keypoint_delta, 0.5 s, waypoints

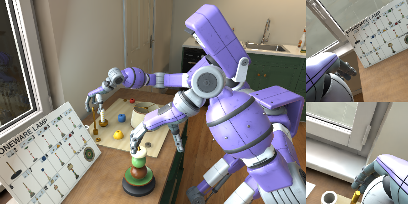R -300 562 1041, -10 95 -29, -94 0 34, 43, tips 15 16 125, 24 74 126, 6 74 125, -10 40 66. L 23 360 475, 0 100 0, 100 0 -9, 96, tips 15 12 123, 21 -106 124, 4 -106 125, -13 -107 122. Base. Camera 722, 1 44 90, 100 -3 0

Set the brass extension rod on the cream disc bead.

R500535500491501504509501497t501506499i500496500m500497500r500500500 L500500500
